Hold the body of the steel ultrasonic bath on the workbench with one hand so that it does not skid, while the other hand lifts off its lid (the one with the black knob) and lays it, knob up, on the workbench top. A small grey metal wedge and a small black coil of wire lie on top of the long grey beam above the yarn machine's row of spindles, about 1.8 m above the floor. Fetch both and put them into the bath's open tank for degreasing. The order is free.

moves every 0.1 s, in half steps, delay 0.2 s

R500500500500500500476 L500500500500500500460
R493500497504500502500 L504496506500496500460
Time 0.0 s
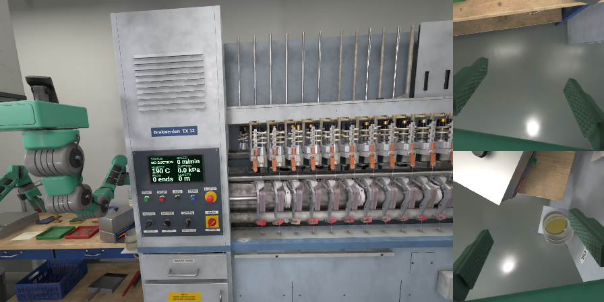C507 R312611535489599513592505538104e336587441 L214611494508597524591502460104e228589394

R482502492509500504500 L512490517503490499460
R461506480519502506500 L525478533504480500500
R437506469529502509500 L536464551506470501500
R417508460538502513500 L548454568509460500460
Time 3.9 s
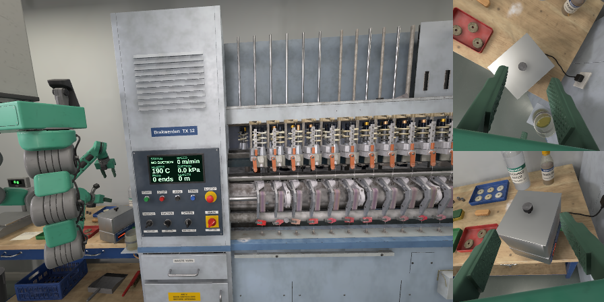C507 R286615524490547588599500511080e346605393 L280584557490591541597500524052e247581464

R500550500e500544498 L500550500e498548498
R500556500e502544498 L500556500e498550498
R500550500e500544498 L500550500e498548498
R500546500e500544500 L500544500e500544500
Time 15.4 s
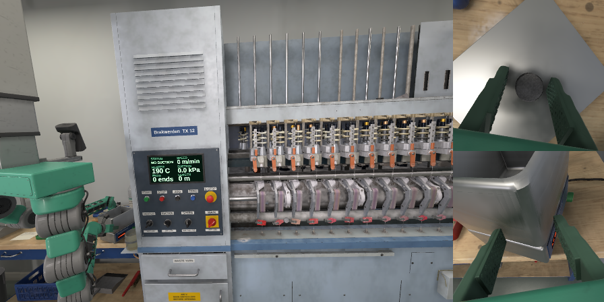C507 R286669537490547588599500511077e340657402 L251698617508591542598500481050e235623498

L500500500
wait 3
L500496500
L500488498
R498498502 L499468494
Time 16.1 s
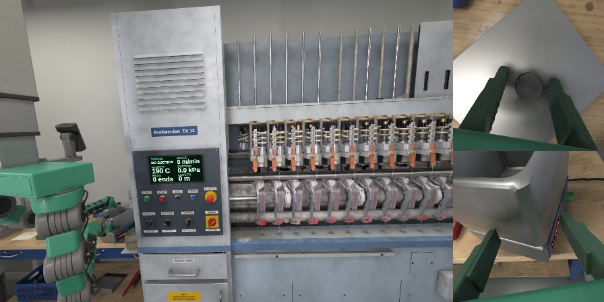C507 R286669537490547588599500511080e340657402 L251698617508591542598500481050e235623498

R497498504 L497448491
R499494496 L496426489
R503494484 L497408485
R504490466 L497392483
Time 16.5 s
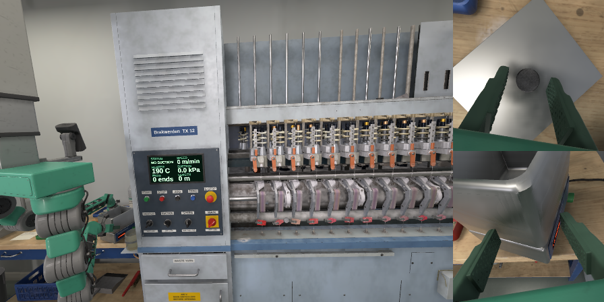C507 R285668537490547588599500511080e339657402 L250689615508590542598500481050e235626495

R506486454 L495384481
R509482451498500500500 L495376481
R512478457494500499472 L496376479
R523470472488502500500 L496376477
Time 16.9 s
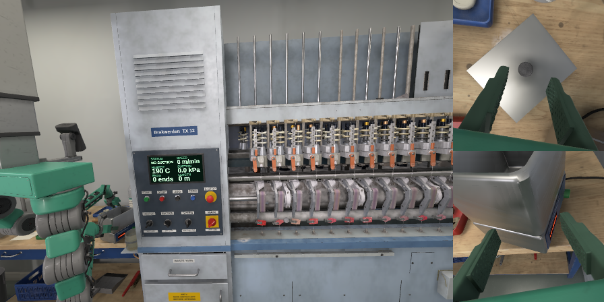C507 R286665529490547587599500512080e343657396 L250665611508590542598500481050e234625492

R533462487482502499500 L495384471
R543456499476502498500 L500406451498502502500
R546452504470502497500 L508432428496504501500
R548450506470502497500 L519464406494508501500
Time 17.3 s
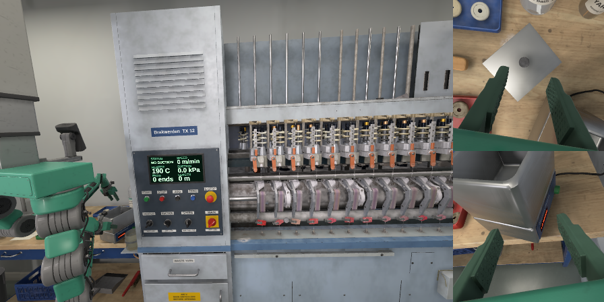C507 R293658525491557581599500510064e342656397 L249642605508590542598500481050e234622491

R550450507470502497500 L521480390494510501500
R550452505470502497500 L522490384494510501500
R548450504468502496500 L523492380494508501500
R548450504468504496500 L525490382496508501500
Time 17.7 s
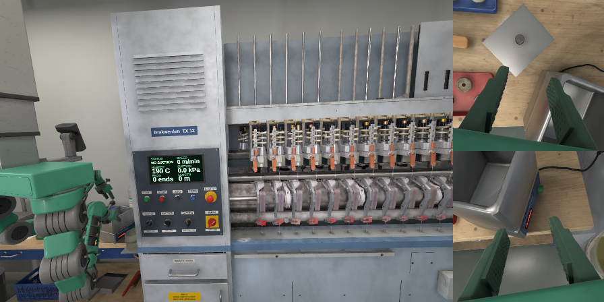C507 R303648527493573568600501509052e337653410 L253636584510592539597500475050e235629480

R548450504470504497500 L525490382494510501500
R546452504472502497500 L524492384493510503500
R542454503472502497500 L521492392493508503500
R532462502478502498500 L517494416496506501500
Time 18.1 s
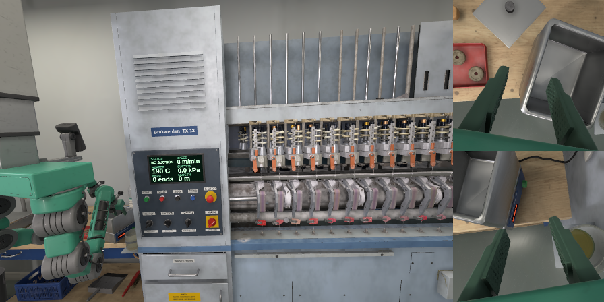C507 R314637528496587550600500507052e334646426 L258633557511593536595501468050e235634464

R520474501486502500500 L510496443496506499500
R510490500492500501500 L505500470
R504496501
hold
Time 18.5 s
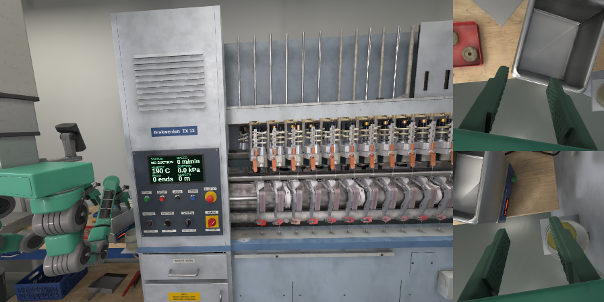C507 R318632528497591541600501507052e334638434 L260632547513593534594500465050e234634455

L500500500
hold
R500498500 L500498500e498492498
R500490500 L500492500e498486498
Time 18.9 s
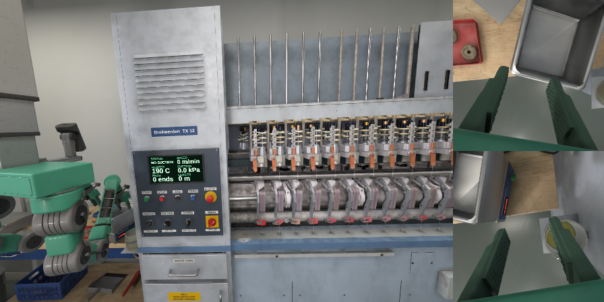C507 R318632528497591541600501507052e334638434 L260632547513593534594500465050e234634455

R500480500e500482500 L500482500e501476496
R500470500e500472502 L500470500e500466498
R500458500e500460500 L500458500e500456500
R500448500e500450500 L500448500e502450502
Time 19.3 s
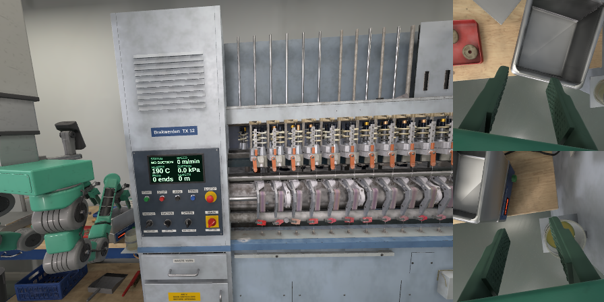C507 R318628528497591541600501507052e334635434 L260629547512593534594500465050e234630455

R500442500e500444502 L500442500e502444502
R500442500e499446504 L500440500e501444504
R500448500e500450502 L500448500e502448502
R500452500e500454500 L500452500e500452500
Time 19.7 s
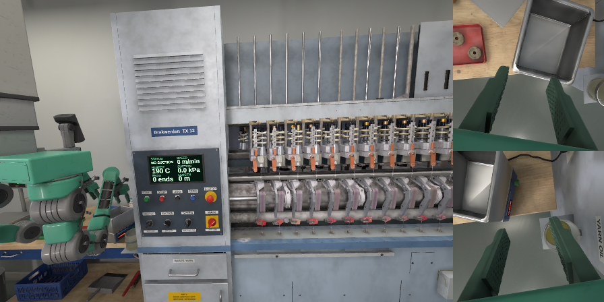C507 R318617528497591541600501507052e334624435 L260617547512593534594500465050e234619455

R500456500e500454498 L500456500e500454500
R500454500e500454498 L500454500e500454500
R500454500e500454500 L500454500e500454500
R500454500e500456500 L500456500e500454500
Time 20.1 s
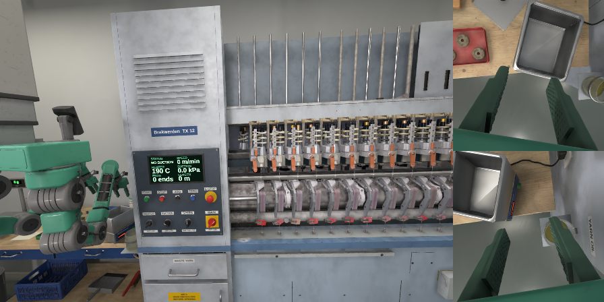C507 R318607528497591541600501507052e334614435 L260607547513593534594500465050e234609455

R500454500e500456500 L500456500e500454500
R500456500e500456498 L500456500e500454500
R500456500e500454500 L500454500e500454500
R500454500e500454500 L500454500e500452500
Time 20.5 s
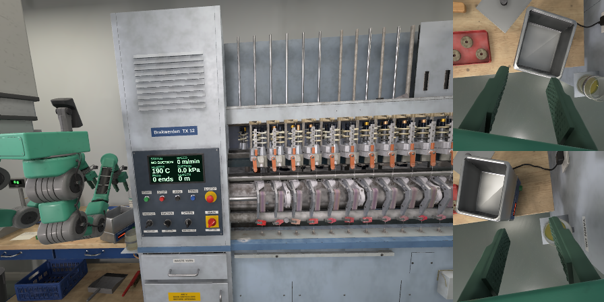C507 R318596528497591541600501507052e334605435 L260597547513593534594500465050e234600455

R500452500e500454500 L500454500e502454502
R500454500e500454500 L500454500e500454502
R500456500e500456500 L500454500e500454500
R500462500e500458498 L500460500e500458498
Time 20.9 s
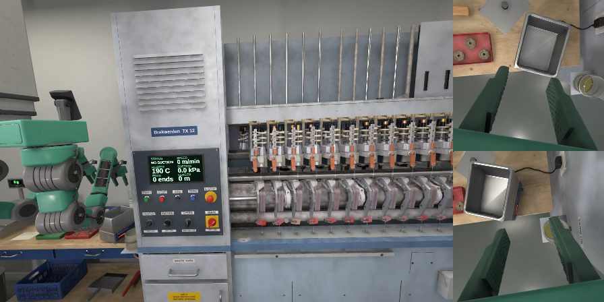C507 R318588528497591541600501507052e334595435 L260589547513593534594500465050e234590455

R500468500e501462496 L500468500e500464498
R500482500e501476494 L500482500e500476498
R500490500
hold
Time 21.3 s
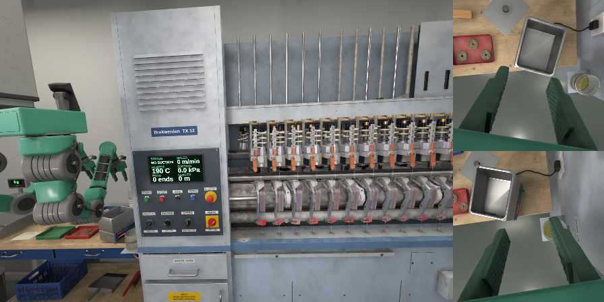C507 R318581528497591541600501507052e334588434 L260582547512593534594500465050e234583455

L500498500
hold
hold
hold
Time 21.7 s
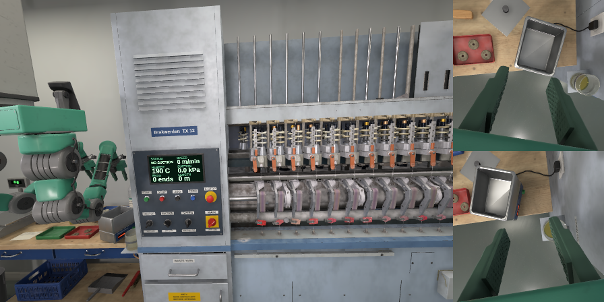C507 R318581528497591541600501507052e334587434 L260582547513593534594500465050e234583455

E495491
E483469
E466438
E448405
E434377
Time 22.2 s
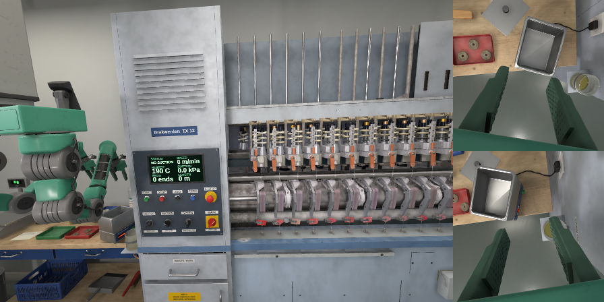C507 R318581528497591541600501507052e334587434 L260582547513593534594500465050e234583455

E425360
E422356
E426363
E436383
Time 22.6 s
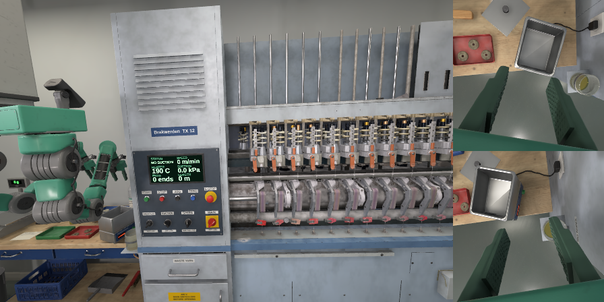C507 R318581528497591541600501507052e334587434 L260582547513593534594500465050e234583455

E453413
E472449
hold
hold
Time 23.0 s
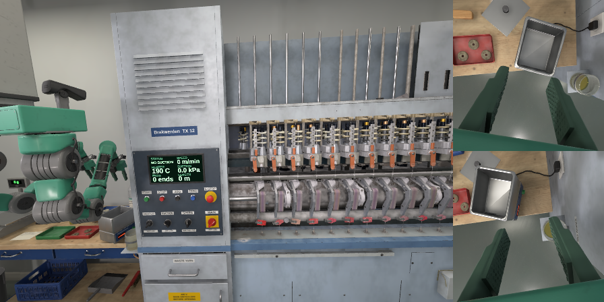C507 R318581528497591541600501507052e334587434 L260582547513593534594500465050e234583455

hold
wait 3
B499500500
B495496503
B487491507
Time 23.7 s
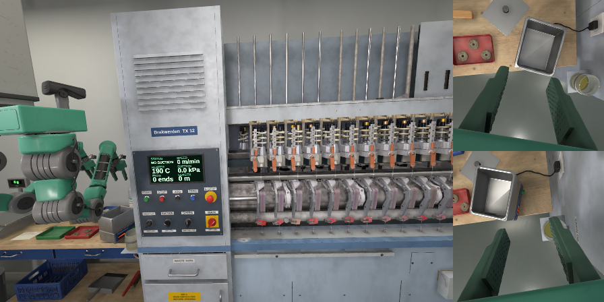C507 R318581528497591541600501507052e334587434 L260582547513593534594500465050e233583455

B477484512
B468478516
B461472520
B455468524
